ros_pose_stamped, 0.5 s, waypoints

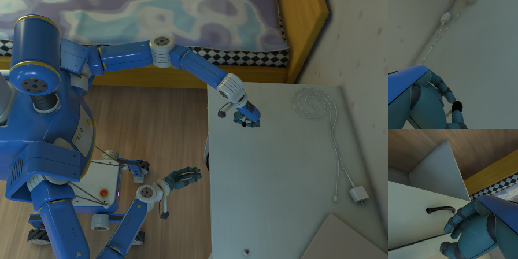R 549 -123 120, 97 21 11, -10 77 -63, 15, tips 15 32 124, 24 61 125, 6 62 125. L 732 62 193, -4 11 -99, -96 26 7, 9, tips 17 -28 107, 19 -59 108, 6 -44 65. Base. Camera 468 -598 1231, 5 52 -85, 100 -1 6
right_pose: {position: {x: 0.5485, y: -0.1231, z: 0.1200}, orientation: {x: -0.289, y: 0.600, z: -0.173, w: 0.726}}
right_gripper: {position: 0.0149}
right_thumb: {thumb_x: 0.0149, thumb_y: 0.0315, thumb_z: 0.1238}
right_index: {index_x: 0.0237, index_y: 0.0614, index_z: 0.1254}
right_middle: {middle_x: 0.0060, middle_y: 0.0615, middle_z: 0.1250}
left_pose: {position: {x: 0.7319, y: 0.0624, z: 0.1930}, orientation: {x: -0.607, y: 0.793, z: 0.056, w: 0.015}}
left_gripper: {position: 0.0088}
left_thumb: {thumb_x: 0.0171, thumb_y: -0.0277, thumb_z: 0.1068}
left_index: {index_x: 0.0186, index_y: -0.0586, index_z: 0.1078}
left_middle: {middle_x: 0.0064, middle_y: -0.0444, middle_z: 0.0647}
base: {forward: 0.0000, left: 0.0000, turn_left: 0.000}

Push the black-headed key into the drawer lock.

right_pose: {position: {x: 0.5543, y: -0.0485, z: 0.1725}, orientation: {x: -0.436, y: 0.486, z: -0.211, w: 0.728}}
right_gripper: {position: 0.0157}
right_thumb: {thumb_x: 0.0147, thumb_y: 0.0313, thumb_z: 0.1238}
right_index: {index_x: 0.0238, index_y: 0.0620, index_z: 0.1256}
right_middle: {middle_x: 0.0060, middle_y: 0.0617, middle_z: 0.1251}
left_pose: {position: {x: 0.6898, y: 0.0509, z: 0.2009}, orientation: {x: -0.465, y: 0.876, z: 0.122, w: 0.033}}
left_gripper: {position: 0.0047}
left_thumb: {thumb_x: 0.0170, thumb_y: -0.0291, thumb_z: 0.1053}
left_index: {index_x: 0.0184, index_y: -0.0549, index_z: 0.1060}
left_middle: {middle_x: 0.0064, middle_y: -0.0444, middle_z: 0.0646}
base: {forward: -0.0001, left: -0.0001, turn_left: 0.000}
